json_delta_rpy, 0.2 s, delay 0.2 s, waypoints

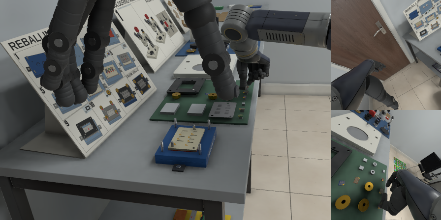R 336 -411 26, 0 1 -100, -27 -96 -1, 9, tips 18 30 107, 18 64 108, 6 43 74, -10 40 66, -21 39 60. L 362 289 303, 0 0 -100, -100 0 0, 96, tips 15 12 123, 21 -106 124, 4 -106 125, -13 -107 122, -28 -104 102. Base. Camera 272 521 390, 30 -86 -41, -95 -29 -9

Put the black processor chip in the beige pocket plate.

{"right": {"position": {"x": 1.0, "y": -0.3, "z": -17.0}, "thumb": {"thumb_x": 0.1, "thumb_y": -0.1, "thumb_z": 0.0}, "index": {"index_x": -0.2, "index_y": -0.6, "index_z": -0.1}, "middle": {"middle_x": -0.3, "middle_y": 0.0, "middle_z": 0.7}, "ring": {"ring_x": 0.0, "ring_y": 0.0, "ring_z": 0.2}, "little": {"little_x": 0.4, "little_y": 0.0, "little_z": 0.8}}, "left": {"position": {"x": -0.1, "y": 0.6, "z": -0.1}}, "base": {"forward": 0.6, "left": 0.8, "turn_left": 0.0}}
